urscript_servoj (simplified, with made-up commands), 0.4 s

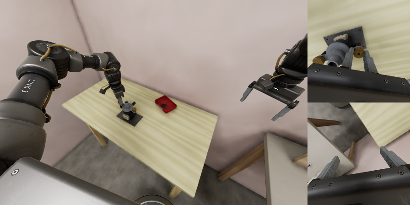R joints 131 26 -134 95 -63 34 -168, 558 -282 331, 0 0 -100, 64 77 0, 110. L joints 100 38 -124 73 -65 15 84, 596 410 126, 0 0 -100, 68 74 0, 27. Torso joints 797. Base. Camera 128 24 675, 68 21 -71, 30 -95 0
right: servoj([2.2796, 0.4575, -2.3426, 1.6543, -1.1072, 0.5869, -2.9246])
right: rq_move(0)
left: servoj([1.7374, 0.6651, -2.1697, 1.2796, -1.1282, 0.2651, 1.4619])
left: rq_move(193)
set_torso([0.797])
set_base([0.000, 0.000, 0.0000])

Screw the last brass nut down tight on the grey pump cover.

right: servoj([2.2793, 0.4553, -2.3426, 1.6516, -1.1079, 0.5889, -2.9254])
left: servoj([1.7548, 0.6550, -2.2160, 1.2876, -1.0940, 0.2841, 0.4484])
left: rq_move(215)
set_base([0.000, 0.000, 0.0001])
